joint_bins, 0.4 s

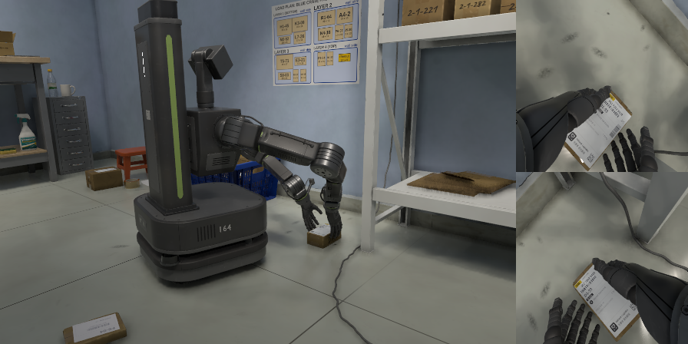R joints 70 49 -111 92 -102 24 -63, 506 -156 98, 1 86 -51, 48 -45 -75, 31, tips 58 73 73, 28 113 89, 5 121 93, -18 114 89, -40 96 77. L joints 66 -1 -111 76 -143 56 25, 504 -145 98, 47 -72 -51, -16 -64 75, 31, tips 57 -74 72, 27 -113 89, 5 -121 93, -18 -115 89, -39 -96 78. Torso joints 57. Base. Camera -533 -1341 673, 50 84 -22, 85 -52 -3

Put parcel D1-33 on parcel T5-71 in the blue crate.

124 124 128 122 128 124 127 90 128 129 128 128 128 129 128 126 129 128 126 130 129 127 129 115 126 139 117 119 128 117 95 128 128 128 128 129 129 128 129 129 128 130 129 128 129 129 128 128 128 128
